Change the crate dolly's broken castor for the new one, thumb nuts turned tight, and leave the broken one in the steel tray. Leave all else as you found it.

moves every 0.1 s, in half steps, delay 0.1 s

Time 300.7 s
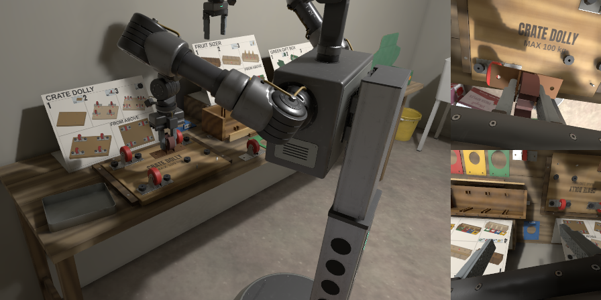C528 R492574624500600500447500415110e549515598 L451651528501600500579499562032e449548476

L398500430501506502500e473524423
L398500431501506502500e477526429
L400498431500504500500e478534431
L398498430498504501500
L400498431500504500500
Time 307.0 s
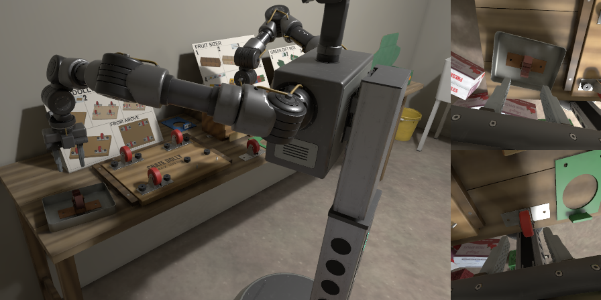C528 R531663586515597483575500566058e555559637 L387646484500600500586500551052e439565454

R511582485501502502500
R510568487e488572503
R510552492e498564505
R508540494
R505526496
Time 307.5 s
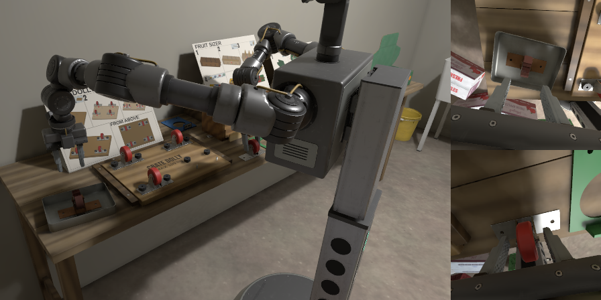C528 R534680583515597483575500566058e551577638 L387646484500600500586500551052e439565454

R503512497
R501504497
hold
R500500500500500500460
R500500500500500500460
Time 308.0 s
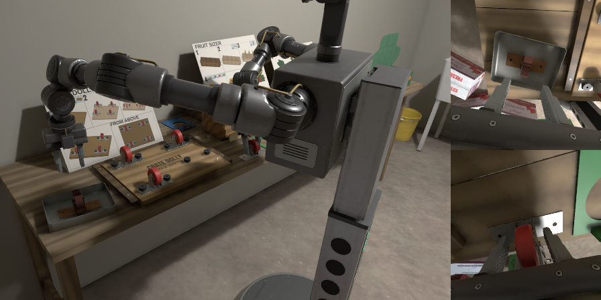C528 R534682582515597483575500566058e551581638 L387646484500600500586500551052e439565454

R500498500500500500460
R500498500500500500466
hold
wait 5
R499480503
R497458503
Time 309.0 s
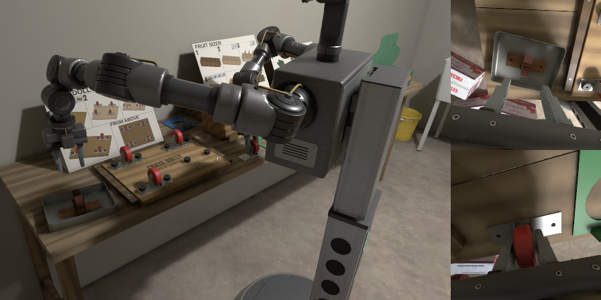C528 R534682582515597483575500566031e551580638 L387646484500600500586500551052e439565454

R491424510
R485402515
R477384518e528404499
R470386510e520406490
R449406486
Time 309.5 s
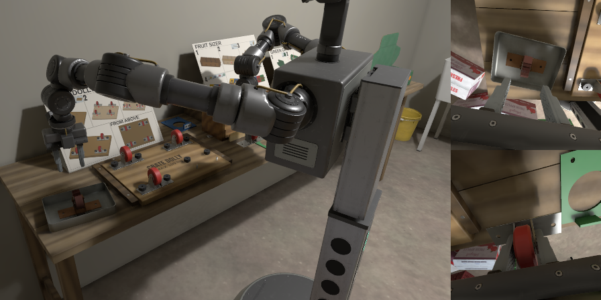C528 R532665585514598483576500566031e555567639 L387646484500600500586500551052e439565454

R426434457
R410466433
R405486420500498500500
R406498418e410498422
R408500417
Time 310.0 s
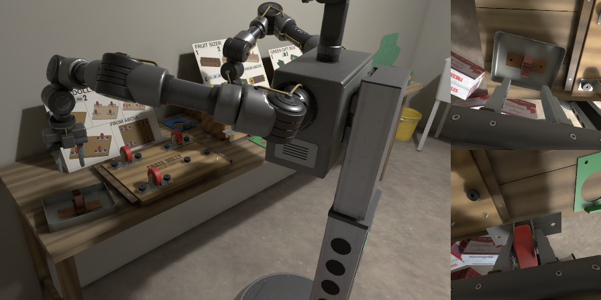C528 R515651575515597483575500566031e543556628 L387646484500600500586500551052e439565454

R408498419
R410502418
R418516428
R435534442
R460544467
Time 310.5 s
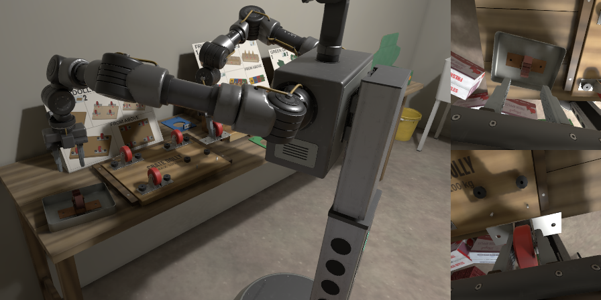C528 R493652556515597483575500566031e524558607 L387646484500600500586500551052e439565454

R484540487
R497526499
hold
hold
hold
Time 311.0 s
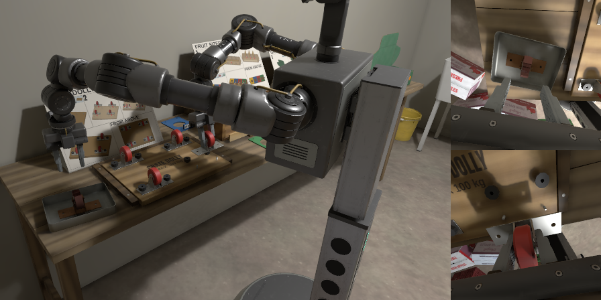C528 R488659551515597483575500566031e519565602 L387646484500600500586500551052e439565454

R498520501
R499544503e491526495
R501562502e489540494
R499560503e490538491
R500546500
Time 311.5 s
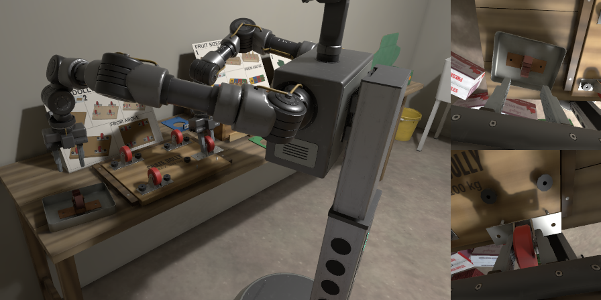C528 R488666552515597483575500566031e518569601 L387646484500600500586500551052e439565454

R500532500
R500520500
R502518499
R500518500
R500516500
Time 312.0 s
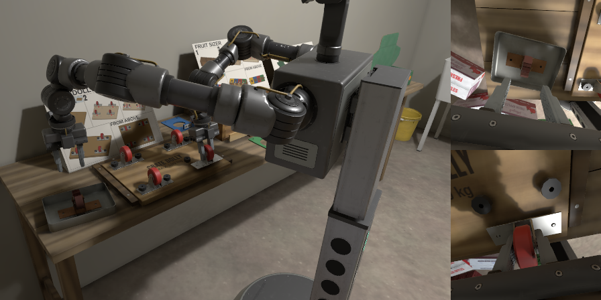C528 R488675552515597483575500566031e517575600 L387646484500600500586500551052e439565454

R500510500
hold
hold
R502500499500500500516
hold
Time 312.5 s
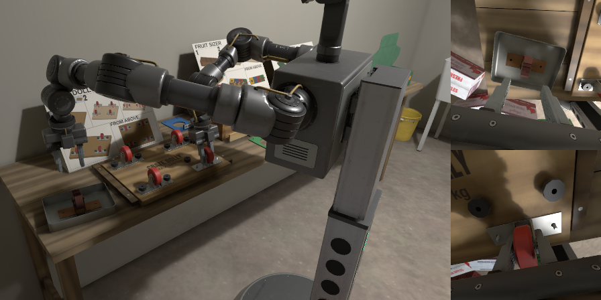C528 R488677552515597483575500566031e516576600 L387646484500600500586500551052e439565454

R500500500
hold
R501496502
R498476505
R493452509500498500500
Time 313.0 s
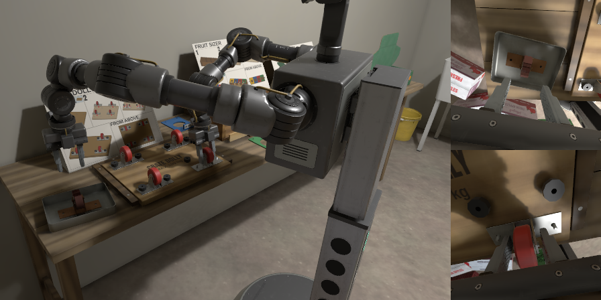C528 R488677552515597483575500566047e516576600 L387646484500600500586500551052e439565454

R488428513500486500500
R489420515501470502500
R493434514502440504500
R496456512504412505490
R498474512505392507500e489438437
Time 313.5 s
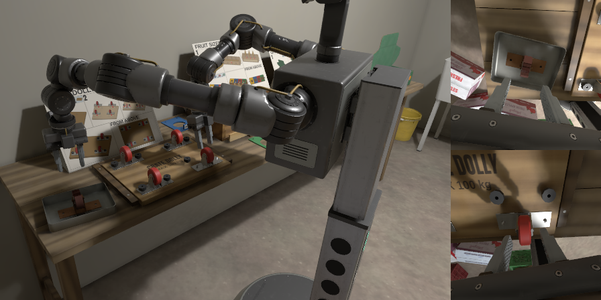C528 R486661555517598488555501584047e518564598 L387646484500600500586500551052e439565454

R497482514503388507500e494442442
R499488520501388508500e499454461
R501494523499390507500e503476486
R501498528497388508500
R501502530496388506500e510488513
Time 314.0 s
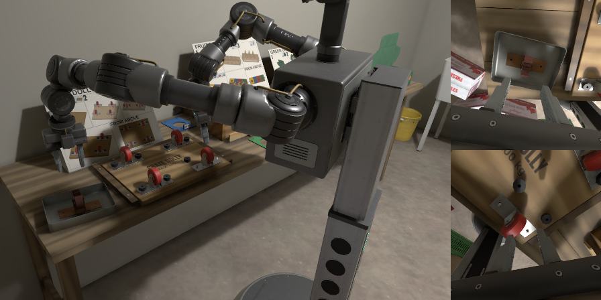C528 R485658559513599504467500594037e517553588 L387646484500600500586500551052e439565454

R501502530494390507500e513486521
R502504525494390507500e515490526
R502502527493388505500e516494534
R504504524493386503500e517498536
R502502525492388501500e518504544
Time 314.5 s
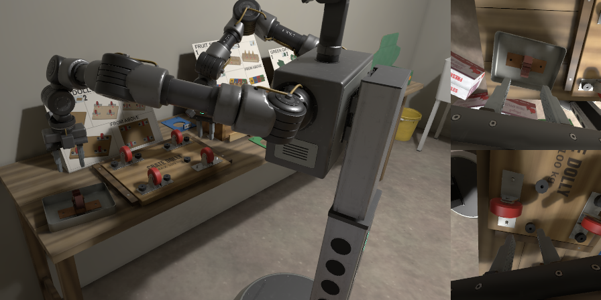C528 R485659566502600507405500531037e519550592 L387646484500600500586500551052e439565454

R504504524491390499500e519504540
R505502524493398499500
R505502522493406499500
R504500516495426498500
R502500510497448497500
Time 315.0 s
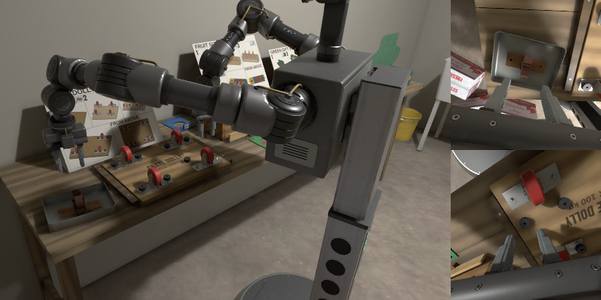C528 R486659571499600501414500449037e524549600 L387646484500600500586500551052e439565454

R502500504499474498500
R499500503500490500500
hold
hold
hold
R502518499
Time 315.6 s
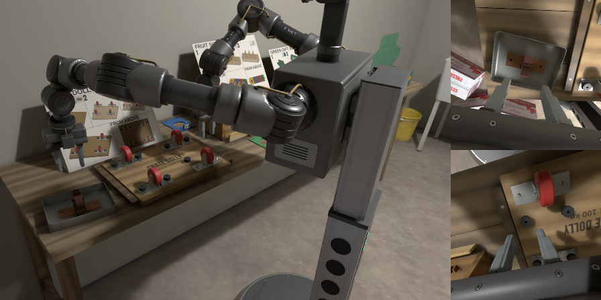C528 R486659572500600500424500435037e524549601 L387646484500600500586500551052e439565454

R501540497
R499564498
R500576500
R500570500
R502556499
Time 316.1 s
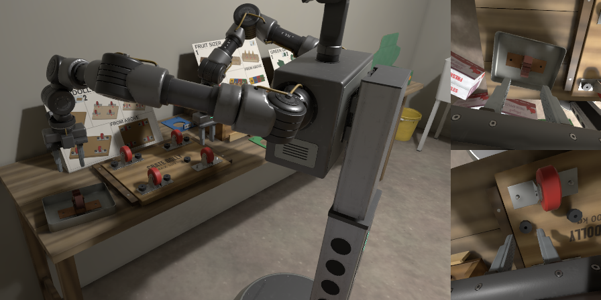C528 R486670572500600500424500436037e521557601 L387646484500600500586500551052e439565454

R500540500
R500532500
R500520500
hold
hold
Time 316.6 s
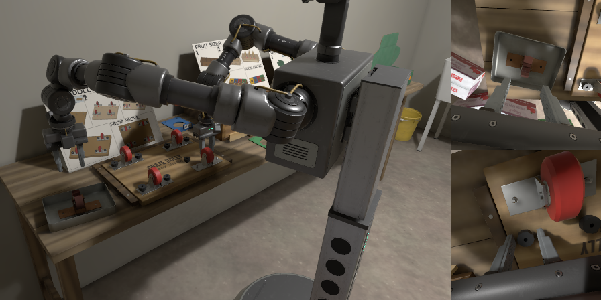C528 R486680572500600500424500436037e519565601 L387646484500600500586500551052e439565454

R502498499500500500482
hold
hold
hold
hold
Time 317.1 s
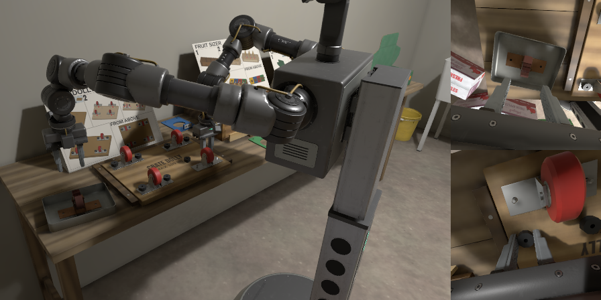C528 R486680572500600500424500436026e519565601 L387646484500600500586500551052e439565454

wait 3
R500480500
R505462496
R524460475500496500500e507456491
R545472451500492500500e501464482
R552486442500490500500
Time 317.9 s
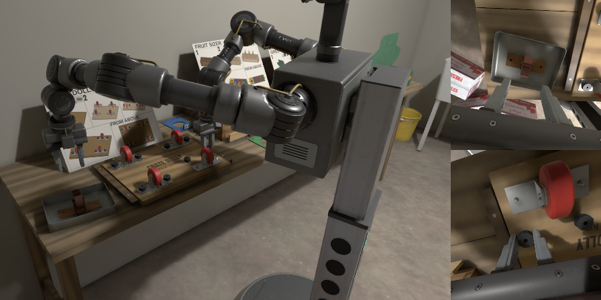C528 R488675571500600500424500435025e520560601 L387646484500600500586500551052e439565454

R544496449499492498500
R528510469499494498500
R515516485
R507514495
R502506499
